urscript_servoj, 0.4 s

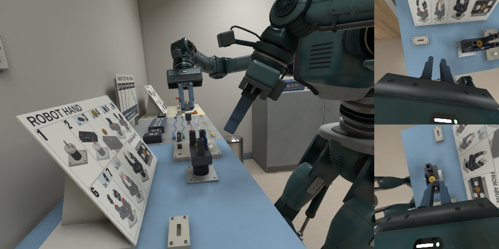R joints 83 25 -74 87 -82 77 -30, 502 3 218, 0 50 -87, 100 0 0, 16. L joints 78 75 -72 132 -106 73 39, 425 247 205, 47 -17 -86, -34 -94 0, 18. Torso joints 387. Base. Camera 520 631 301, -2 -97 -22, -100 4 -8
servoj([1.4517, 0.4425, -1.2871, 1.5138, -1.4316, 1.3417, -0.5257]) # right
rq_move(218) # right
servoj([1.3593, 1.3044, -1.2494, 2.3120, -1.8560, 1.2761, 0.6859]) # left
rq_move(213) # left
set_torso([0.387])
set_base([0.000, 0.000, 0.0000])

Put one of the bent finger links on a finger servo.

servoj([1.4456, 0.3013, -1.3311, 1.5178, -1.5062, 1.2764, -0.3888]) # right
rq_move(255) # right
set_base([0.000, 0.000, -0.0001])
